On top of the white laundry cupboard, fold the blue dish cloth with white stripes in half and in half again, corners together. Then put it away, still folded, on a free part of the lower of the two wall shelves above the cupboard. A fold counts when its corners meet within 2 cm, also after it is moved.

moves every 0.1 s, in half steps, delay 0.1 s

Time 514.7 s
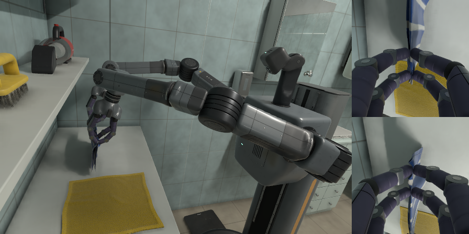C520 R409601498476595480587531539000t522495676i522513676m478509675r478491676e522532550 L430601448468595495587531538000t522508676i522490676m478493676r478512676e538537391

R555534525496500507500 L556532526496500507500e515462476
R553536523498500506500 L555536522498500506500e512470482
R552538522498500506500 L553538521498500506500m500535478
R552538522496500505500 L552536522498500506500
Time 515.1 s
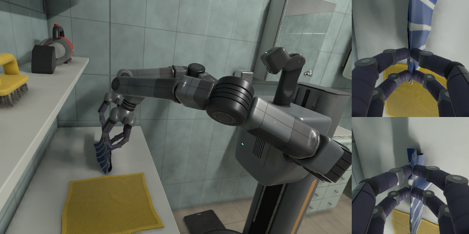C520 R420608503470593477585537538000t522495676i522513676m478509675r478491676e533539564 L442609453463593493585537538000t522508676i522490676m478493676r478512676e541529386

R553536523496500505500 L553536523498500506500
R551534524498500506500 L552534522498500506500
R547534521499500504500 L547534521498500506500
R546536517497500503500 L546536520
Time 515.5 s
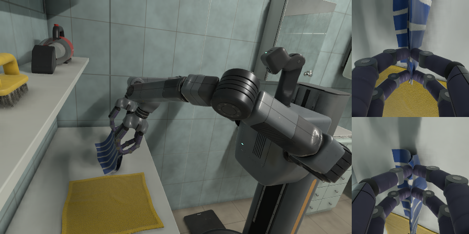C520 R432616508465590475583542537000t522495676i522513676m478509675r478491676e545555576 L453617458458590491583542537000t522508676i522490676m478493676r478512676e544524385

R546538517497500503500e551620516 L546538520497500503500
R547540521499500504500e555598509 L549540520496500505500e503496513
R554542526499500504500e566592502 L553540523498500506500e498504512
R555540525499500504500 L556540523499500504500e497506513
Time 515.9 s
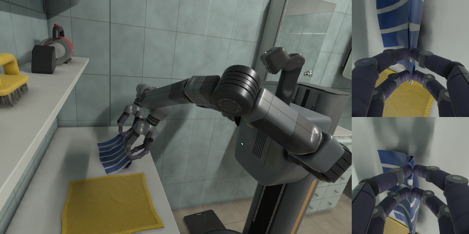C520 R440624512462589473581545536000t522495676i522513676m478509675r478491676e557581580 L462624462455589489581545536000t522508676i522490676m478493676r478512676e545522388

R552536522 L552536522497500503500e494512508
R547532521500500500500 L547530521499500502500e494512508
R544526519 L544526519e498504512
R537520515 L537518515
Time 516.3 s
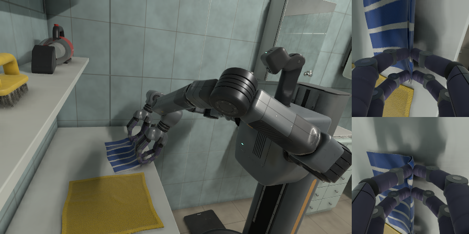C520 R453633517460587473580548535000t522495676i522513676m478509675r478491676e572598579 L475633468453587489580548536000t522508676i522490676m478493676r478512676e544524390

R521508509 L521508507
hold
R498500499
hold
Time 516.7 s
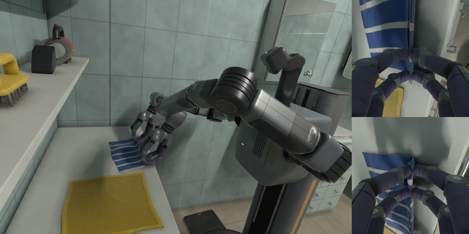C520 R457634519460587473580548535000t522495676i522513676m478509675r478491676e578602578 L479635469453587488580548536000t522508676i522490676m478493676r478512676e544524392

hold
hold
L502500501
hold
hold
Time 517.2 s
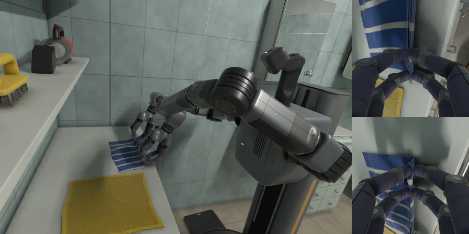C520 R457634519460588473580548536000t522495676i522513676m478509675r478491676e577602578 L479635469453588488580548536000t522508676i522490676m478493676r478512676e544524392

L500498500
hold
Rm500465480
Rt500518489i500471484m500472485r500529483 L500498500t500482490i500528484m500527484r500472485
R501496498t500497497i500492494m500495495r500506494 L500496500t500501497i500506495m500504495r500493495
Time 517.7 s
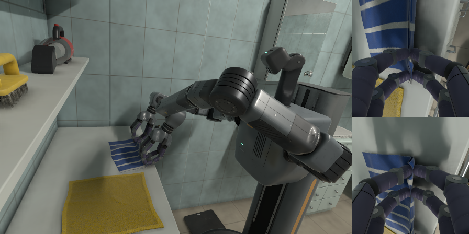C520 R457634519460588473580548536000t522495676i522513676m478509675r478491676e577602578 L478634470453588488580548536000t522508676i522490676m478493676r478512676e544524392

R501492498t500479500i500514499m500517500r500483499 L501494498t500520500i500484499m500481499r500515499
R500490500t500476501i500521501m500523501r500477500 L501492498t500524501i500477501m500475501r500521501
R504474501t500477502i500523503m500524503r500475502 L506474502t500521502i500476502m500475502r500523502
R510450503t500490500i500511501m500512501r500488501 L512450505t500508500i500488501m500488501r500511501
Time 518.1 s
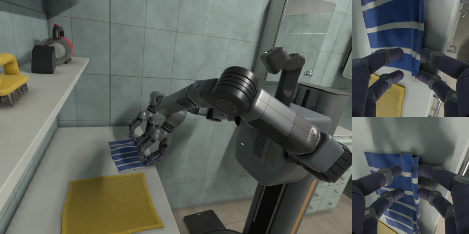C520 R457633519460588473580547536034t522473676i522526675m478526675r478475676e577602578 L479633469453588488580548536035t522528676i522474675m478474676r478526675e544523392

R513438500502494501500t500498500m500504500 L519434495i500496500m500497500r500503500
R511440493506486502500 L528428482
R504456485510478500500m500499500 L534438468
R499472479513470500500 L536450457
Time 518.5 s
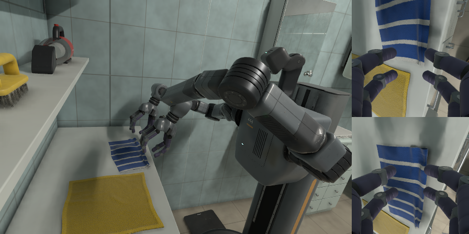C520 R459620519461588472577548543045t522468676i522533676m478533676r478467676e575600579 L484618468453587489580548536046t522532675i522467676m478467676r478533676e548517386

R495482478514468501500 L535456451
R495484478514468501500 L536458450
R496482476513468500500 L538458451e536468450
R495482475513466500500 L538456451
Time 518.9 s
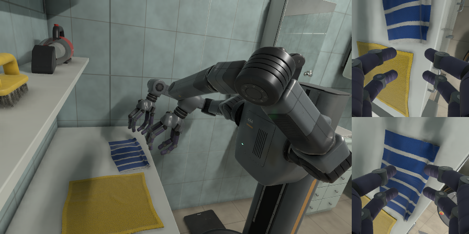C520 R458616514467591473564542565045t522468676i522533676m478532676r478467676e568592580 L492609457453587489580548536046t522532675i522467676m478467676r478533676e555509374

R494482476513466503500 L536456450
R495484478513468503500 L536458450
R496482476514468501500 L536458450
R496482476514468501500 L536456450
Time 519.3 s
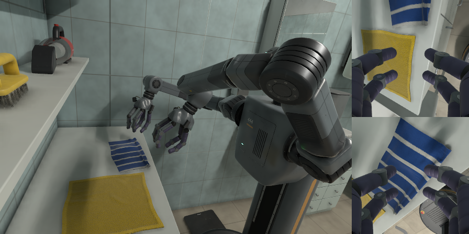C520 R457612509473593475544535583045t522468676i522533676m478532676r478467676e561583581 L500599446453587489580548536046t522532675i522467676m478467676r478533676e564504362

R496482476513468500500 L536456450e548486449
R496482476512468502500 L538458451e551488451
R496482476513468503500 L537458453
R496482476513468503500 L535456451
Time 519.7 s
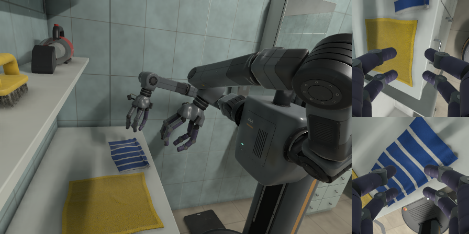C520 R457609504478595479521526594045t522468676i522533676m478532676r478467676e554572580 L509589435453587489580548536046t522532675i522467676m478467676r478533676e575501349

R495482475513468500500 L536456450
R495484475513468500500 L536458450
R495484475513468503500 L536458450e555508452
R496482476513468503500 L538456451e558508455
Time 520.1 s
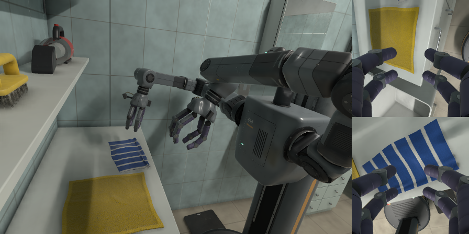C520 R456605498481597484497516599045t522468676i522533676m478532676r478467676e548560578 L517580424453587489580548536046t522532675i522467676m478467676r478533676e586502337

R498482477514468501500 L538456451
R496482476514468501500 L535456451
R495484475512468502500e475468480 L536458450
R495484475512468502500 L535458451
